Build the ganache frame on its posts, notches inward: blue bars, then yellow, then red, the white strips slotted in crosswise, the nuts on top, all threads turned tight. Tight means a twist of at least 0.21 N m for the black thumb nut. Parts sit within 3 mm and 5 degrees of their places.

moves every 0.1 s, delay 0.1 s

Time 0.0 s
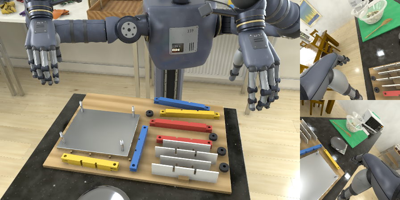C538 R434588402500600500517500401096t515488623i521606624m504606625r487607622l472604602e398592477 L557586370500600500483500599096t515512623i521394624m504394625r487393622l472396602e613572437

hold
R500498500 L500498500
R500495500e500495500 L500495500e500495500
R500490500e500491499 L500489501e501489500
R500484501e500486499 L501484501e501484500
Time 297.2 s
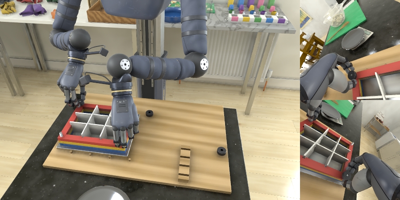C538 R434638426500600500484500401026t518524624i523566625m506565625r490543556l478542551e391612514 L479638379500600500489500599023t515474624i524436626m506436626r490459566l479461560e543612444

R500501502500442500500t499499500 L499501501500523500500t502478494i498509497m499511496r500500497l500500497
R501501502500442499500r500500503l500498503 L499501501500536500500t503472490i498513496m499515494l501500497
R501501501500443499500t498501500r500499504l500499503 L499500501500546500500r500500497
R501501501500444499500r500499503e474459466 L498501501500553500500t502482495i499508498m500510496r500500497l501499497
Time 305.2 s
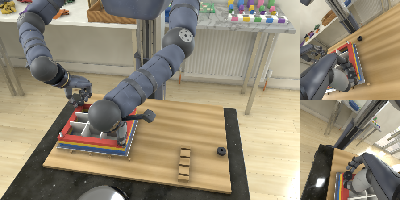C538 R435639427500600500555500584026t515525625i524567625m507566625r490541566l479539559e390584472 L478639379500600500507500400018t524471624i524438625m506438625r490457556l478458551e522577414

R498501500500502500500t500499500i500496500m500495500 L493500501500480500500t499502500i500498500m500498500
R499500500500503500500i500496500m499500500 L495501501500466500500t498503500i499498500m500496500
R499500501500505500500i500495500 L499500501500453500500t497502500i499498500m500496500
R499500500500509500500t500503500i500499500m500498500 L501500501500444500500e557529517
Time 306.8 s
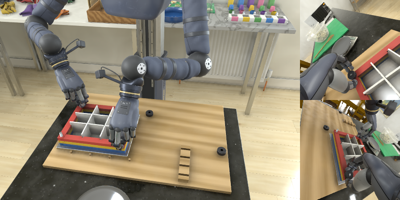C538 R436639428502600501549500413019t512531624i524562625m507567627r490541558l479540552e379603513 L478638379498600500509500600029t516475625i523431625m506431625r490459564l479462557e542616451

R492500499500557502500 L499500500500473498500t499500500e483496491
R491500498500558502500t506514496m498483493r500501499l500501499 L499500499500488498500r500500501l500500501
R492500500500553501500 L498501500500497499500r500501501l500500501
R495500502501544501500t505517495i497488496m499490496r500501499 L498500501
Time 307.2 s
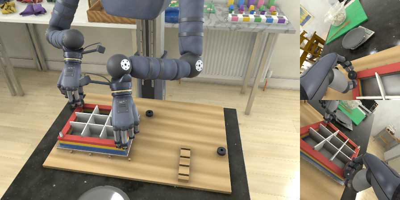C538 R434639427501600499472500404018t515529624i525565626m505558623r490542557l478541551e398616515 L478638379500600500484500599029t515475625i523431625m506431625r490459565l479461559e537615449

R498500502501528501500t505518495i497487496m500498500r500501499
R501500500500512501500t504518494i498486495m501504502 L501500500
R500500499500503501500
hold
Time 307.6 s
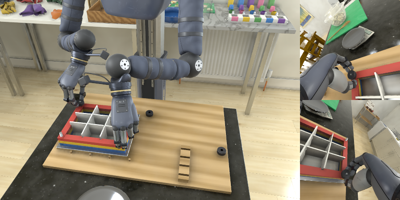C538 R434639428500600500448500414016t515530624i525565626m506557623r490543556l478542551e406619514 L478638379500600500485500599029t515475625i523431625m506431625r490460566l479461559e537615449

Lt500498500i500501500m500501500
Rt505517495m500499500 Lt500494500i500505500m500505500
Rt505516495i497487496m500496498 L500500500500501500500
L500500500500502500500t500495500i500505500m500505500
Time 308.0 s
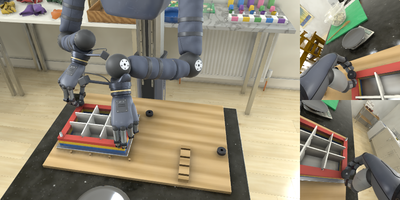C538 R434639427500600500448500415016t515530624i525565625m506557623r490543556l478542551e406619513 L478638379500600500485500599023t515472625i524434626m506434626r490460566l479461559e538615449

L500500500500503500500t500496499i500502499m500502499
L500500500500504500500t501489497i499505499m500505498r500500498l500500498
L500500500500506500500t501482494i499508497m500508496r500500497
L499500500500516500500t501481494i499509497m500509496l501500497
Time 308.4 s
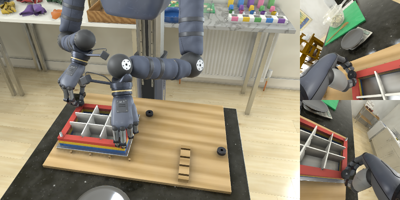C538 R434639427500600500448500414016t515530624i525565625m506557623r490543556l478542551e406619513 L478638379500600500491500600020t516470624i524435626m506435625r490460564l479461558e540615449

L499500500500529500500t501481494i499510497m499510496r500500497
L499500500501543500500r500500497l501499497
L498500500501553500500
L498500501500556500500r500500497l500500498
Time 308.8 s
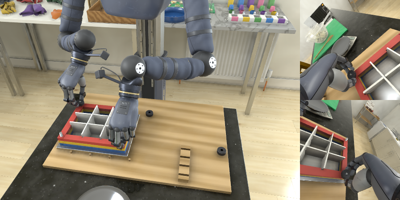C538 R434639427500600500449500414016t515530624i525565625m506557623r490543556l478542551e406619513 L478638379501600500548499588019t515470624i524436625m505435625r490460561l479460555e554610444

Rt506517495m500498500 L498500501500556501500l500500498
L497501501501556501500r500499497l500500498
L497501501501555501500
L497500501501555501500
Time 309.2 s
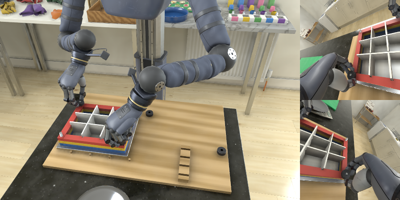C538 R434639427500600500448500414016t515530624i525565625m506557623r490543556l478542551e406619513 L478638379501600500597499526019t515471625i524437625m505437625r490459558l479460553e562599433

L496501502501557501500i499507498m501507498r499499499l500499499
L495501502501559501500
L495501502501560500500
L495501503501560500500t498480493m500505498r500499499l500499499
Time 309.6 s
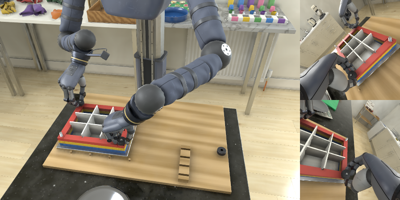C538 R434639427500600500448500414016t515529624i525565625m506557623r490543556l478542551e406619513 L478639379500600499584499445019t519472625i524437625m506438625r490459557l478459552e548590421

L495501504501560500500
L495501504501556500500
L495501504501547499500t494479494r500499499
L495500504501534499500
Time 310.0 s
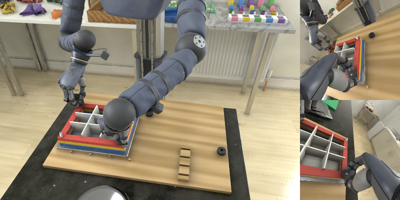C538 R434639427500600500449500414016t515529624i525564625m506557623r490543556l478542551e406619513 L478639379499600499522499402019t522472624i524436625m506439624r490458556l478458551e526579414

L496500504501518499500t490480493m500502499
Rt507517495i497487496m499498499
Lt488479493i499509498
L496500504500502500500
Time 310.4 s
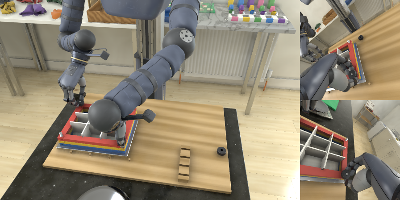C538 R434639427500600500449500414016t515529624i524564625m506556623r490543556l478542551e406619513 L478639379500600500507500400019t522471624i524436625m506439624r490457556l478458551e522577414

hold
Lt488480493m501502499
Rt505511497i498492497m500499499 Lt494488497i499506499m501501500
Rt501502500i500499500m500499500 Lt499498500i500501500m500501500
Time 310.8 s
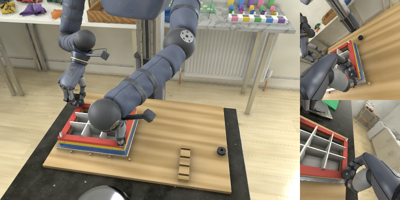C538 R434639427500600500449500414016t515529624i524564625m505556623r490543556l478542551e406619513 L477638379499600499506499400019t515471624i524435626m506439624r490457556l478458551e522577414

Rt500499500i500501500m500501500 L497501504501501499500t506501500i500499500m499499500
Rt500498500i500503500m500503500 Lt505502500i500497500m499497500
Rt500497500i500504500m500505500 Lt503502499i500496499m500495500
Rt501495500i500506500m500510501r500499501l500499501 Lt500503499i500494499m500493500r500501501l500501501
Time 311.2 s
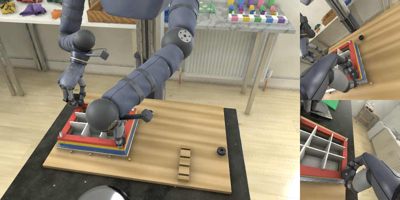C538 R433639427500600500448500414022t514526624i524567625m505559623r490543556l478542551e406619513 L476639379500600500506500400026t521476625i524433626m505437624r490457556l478458551e521577414

Rt501495500i500504500m500510502r500497503 Lt497503500i500496500m500494501r500501502
Rt501498500m501508502r500498506l501498505 Lt495502500m500495501r500501505l501502505
Ri499500500m501505501r500499504l501499504 Lt495500500i499500500m501497501r500501504l501501504
Rr500500503l501498504 Lr500501507
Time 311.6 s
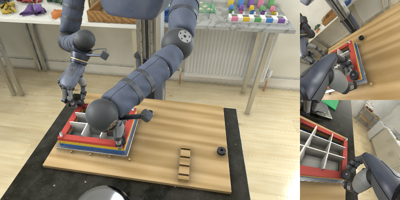C538 R434639427500600500448500414033t515522624i524571625m506569625r490540561l479540555e406619513 L477639380500600500506500400034t517478625i524429626m506430625r490459560l479460555e521577414

R500499500r500500502l500500504 L500498500t499499500l500500502
R500495500r500500502l500500504 L500494500r500501505
R500490500r500500502 L501490500r500500502l500500502
R500487501r500500502 L501487500
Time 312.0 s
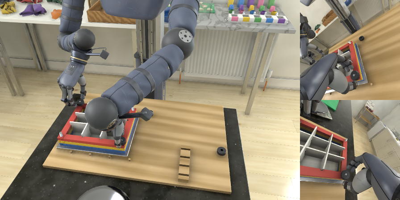C538 R434636427500600500448500414033t515523624i523571626m506570625r490540563l478539559e406618512 L477637380500600500506500400033t515478625i523429625m506429625r490460566l478460557e522577414

R500486501r500500502 L500487500l500500502
R501487500r500500502 L500488500e505494496
R501491500 L500491500
R500496500 L500495500l501500501
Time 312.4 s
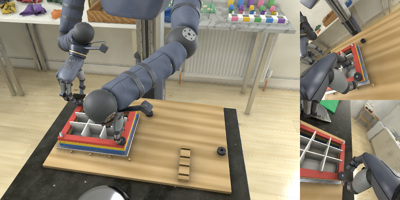C538 R434631427500600500448500414033t515523624i523571626m506571625r490540566l479539560e407618510 L477632380500600500506500400033t515478625i523429625m506429625r490460566l478461559e524575412

hold
hold
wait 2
R501500500e497498498
R502500500 L501500500
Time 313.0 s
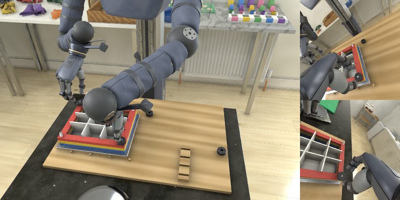C538 R434631427500600500448500414033t515523624i523571626m506571625r490540566l479539560e406618509 L477631380500600500506500400033t515478625i523429625m506429625r490460566l479461559e524575412

hold
hold
R500499500
hold
Li500499501
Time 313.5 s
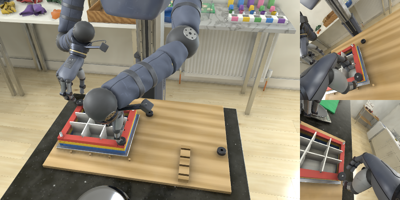C538 R434631427500600500448500414033t515523624i523571626m506571625r490540566l479539560e406618509 L477631380500600500506500400033t515478625i523429625m506429625r490460566l479461559e525575412

R500500500 Lt499506501i499492502m499507496
Lt499518502i496480502m498519482
Lt500528500i496471499m499527462
Lt500528497i494474497m501517460
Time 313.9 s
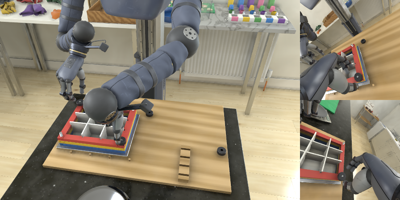C538 R434631427500600500448500414033t515523624i523571626m506571625r490540566l479539560e406618509 L477631380500600500506500400049t515494627i520410627m505449606r490460566l479461559e525575412

Li495485496m501506472
Lm501501488
Lm500501494
Lm500501496
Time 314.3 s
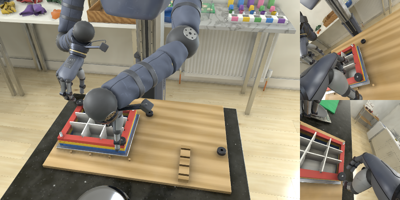C538 R434631427500600500448500414033t515523624i523571626m506571625r490540566l479539560e406618509 L477631380500600500506500400069t515512623i516399625m506456578r490460566l479461559e525575412

Lm500500497
Rt500497501i500504501m500497499
Rt500487502i498515502m499484488
Rt500475501i496527501m499477472
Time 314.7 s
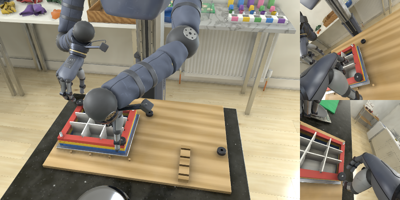C538 R434631427500600500448500414037t515519625i523576627m506565622r490540566l479539560e406618509 L477631380500600500506500400069t515512623i516399625m506456575r490460566l479461559e525575412

Rt500471498i495529497m500478456
Rt500477497i494519496m501490465
Ri495508497m501498479
Rm500500492
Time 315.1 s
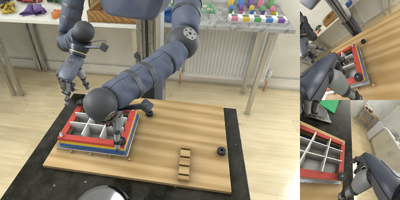C538 R434631427500600500448500414070t515489623i516604625m506545578r490540566l479539560e406618509 L477631380500600500506500400069t515512623i516399625m506456575r490460566l479461559e525575412

hold
hold
hold
hold
R500500500499497497500t500513502i500493502 L500500500500496498500t500487501i499506500
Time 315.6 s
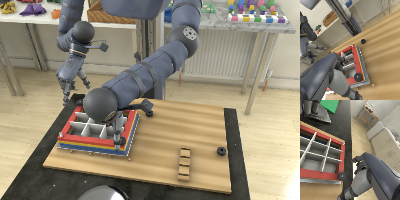C538 R434631427500600500448500414072t515488623i515605624m506544574r490540566l479539560e406618509 L477631380500600500506500400069t515512623i516399625m506456575r490460566l479461559e525575412

R499500500497493494500t500517502i500488502 L500500500501490496500t500483501i499511500
R498501501495488489500t500515501i500488501 L499500500502480492500t500484501i500509500
R497502501493482483500t500511500i500493499 L498500499503472489500t500487500
R497502501493477477500t500510499 L498500498505466487500t500486500i500507499
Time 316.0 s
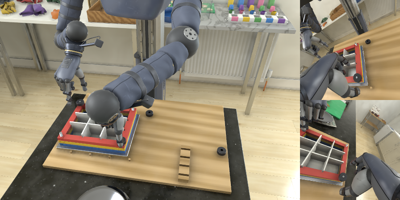C538 R434632427516599495464501407046t515505625i515590627m506544574r490540566l479539560e399617517 L477631379510599504532501405045t515494624i515410626m506456575r490460566l479461559e524575413

R497502500494474474500t500513500i500494499 L499501498507462486500t500487500i500510499
R496502499496474472500t500512500i500489500e479491519 L500501497510461487500t500489500i500510500
R496503497498474471500t500509500i500488500e501501506 L502501495512461489500t500498500i500512500
R498503496501474471500t500502500i500489500e508504490 L502501495513460490500t500499500i500505500
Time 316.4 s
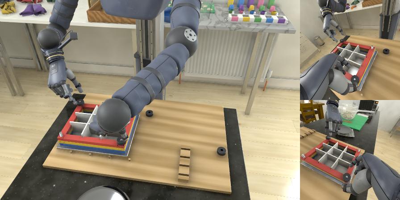C538 R434632427554584503502502400028t515519625i515580626m506544574r490540566l479539560e391614525 L477631379521594527578501437026t515480624i515422626m506456575r490460566l479461559e525576413

R499504496503474472500t500501500i500495500e504499474 L503502495515459492500t500499500i500505500
R499504496504477476500t500498500e502496468 L504502496517458495500t500502500i500501500
R500504496505481480500t500505499i500494499m500500499 L505502496517458497500t501496499i501507499m500500499
R501504498504487487500t500500499i500499500m500499500 L506502497517458499500t501500500i500501500
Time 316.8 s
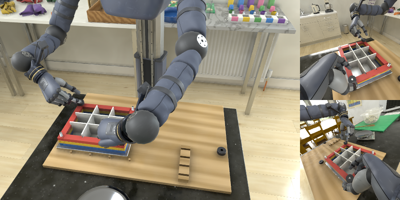C538 R434633426575560529535500406024t515520624i515574625m506544574r490540566l479539560e393613513 L478632378503582557600501494024t515481624i515427625m506456574r490460566l479461559e536583416

R501504500502493493500t500507499i500492499m500500499r500500499l500500499 L506502499518457502500t501493499i501507499m500500499r500500499l500500499e549530524
Rt500500501i500499500m500500501r499500500l501500500 L507502500517458506500t500500501i500499500m500500501r500500501l500501500
R501500501501499500500t500507499i500492498m500500499r500500499l500500499 L506502501516459508500t500493499i500507499m500500499r500500499l500500499
Rt500498500i500503500m500500501r500500501l500500501 L505503502513464508500t499502501i499497501m500500501r500500501l500500501
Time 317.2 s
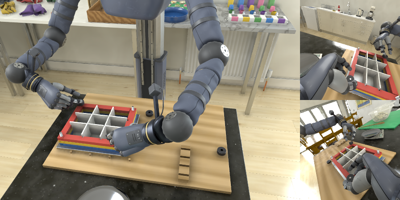C538 R435634426577554535541500409017t515524624i515569625m506543574r490540565l479539559e394612509 L479632378459565564585501553018t515477624i516430625m506457574r490460566l479461559e556596428

R499500500500500500500t500498500 L504505502510470508500
R499501500 L502506501506480506500
L501505500503489504500
L500503500501495502500
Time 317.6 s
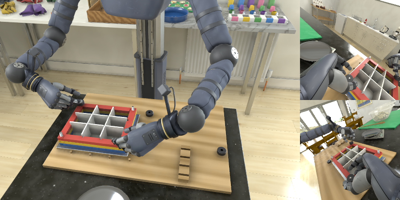C538 R435634426577554535541500409021t515522624i516572625m506544574r490540566l478539560e394612509 L479633378435555553564500577021t515479625i515428626m506457574r490460566l479461560e565603439

hold
hold
R500502500 L500502500
R500505500 L500505500
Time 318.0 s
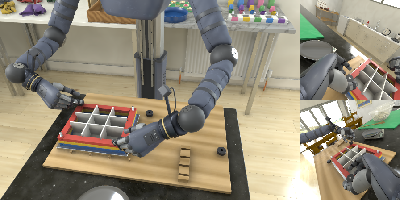C538 R435634426577554535541500409021t515522624i516572625m506544574r490540566l478539560e394612509 L479634378434554552562500578021t515479625i515428626m506457574r490460566l479461560e565603440

R500509500 L501509500501500500500
R500511500501500500500 L502512499
R500510500 L502511499
R500507500 L501507499
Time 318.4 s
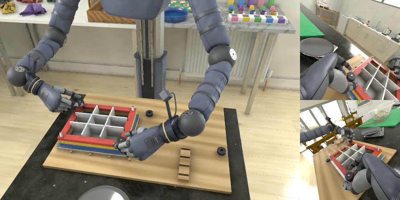C538 R435638426577554535541501409021t515522624i516572625m506544574r490540566l478539560e395613509 L480639378434553553562500578021t515479625i515428626m506457574r490460566l479461560e563604440

L500503500
hold
L500500500500500499500
R500500500
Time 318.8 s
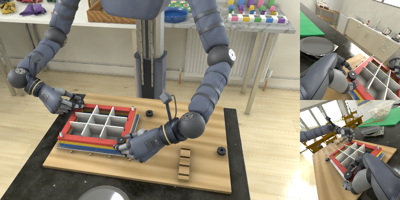C538 R435639426577554535541501409021t515522624i516572625m506544574r490540566l478539560e395613509 L480639378434554553562499578021t515479625i515428626m506457574r490460566l479461560e563604440

hold
Rt500504500i500498500 Lt500494500i500506500
Ri500497500 Lt500493500
R500500500499501500500t500504500 L500500500499500501500t500493500i500507500
Rt500504500i500497500 Lt500497500i500507500
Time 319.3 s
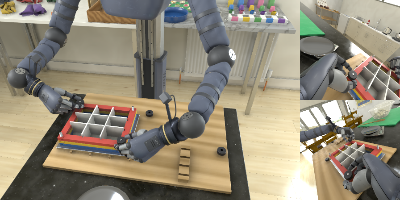C538 R435639426577554535541500409017t515525624i516570625m506544574r490540566l478539560e395613509 L480639378434554553562499578014t515474625i515433626m506457574r490460566l479461560e563604440

Ri499497500 L500500500500501500500t500499499i500507499
Rt500503500i499497500 Lt501490497i501510497m500500499r500500499
R500501500500501500500t500498500i500497500 L500500500500501500500t502474492i504524491m500500497r500500497l500500498
Ri500496500 L501500500500501500500t503468488i505528487l501500497
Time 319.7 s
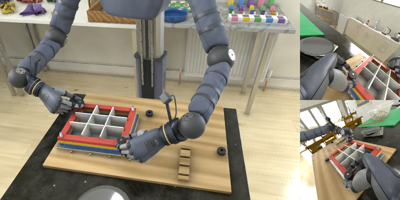C538 R434640426577554534540500409013t515527624i515568625m506543574r490540566l478539560e395613510 L480640377435554553563500578012t515473625i515436626m506456574r490460566l479461560e563604440

R500500501500502500500i500496500 L501500500500502500500t502476492i504521492m500500497r500500497
R500500501500505500500t501509498i501493498m500500499r500500499l500500499 L500499500500505500500t501480494i502518494m500500497r500500497l501499497
R500500502500509500500t502524493i503479493m500500497r500500497l500500497 L498499500500509500500t501477492i501523491m500500497r500500497
R499500502500511500500t504537485i506468485l501500497 L498499499500511500500t502473490i504527489m500500497r500500497l500500498
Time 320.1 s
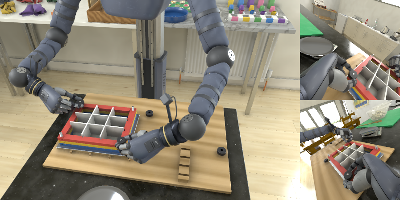C538 R435640426579554530535500406012t515527624i515565625m506543574r490540566l478539560e396614513 L480640377438554557567500574011t515472624i515435626m506456570r490460562l479460556e560603437

R499499502500511500500t504538483i506465483m500500497r500500497 L499499499500512500500t501480494i503519493m500500497r500500497l500500498
R499499502500511500500t505538483i507464482m500500497r500500497l501501497 L498500500500511500500t502479493i504521492m500500497l500500498
R499499501500510500500m500500497 L498500500500510500500t502475491i504525490m500500497r500499497l500499498
R500499500500506500500i506464481m500500497r500500497 Lt502471489i505528488m500500497l500499498
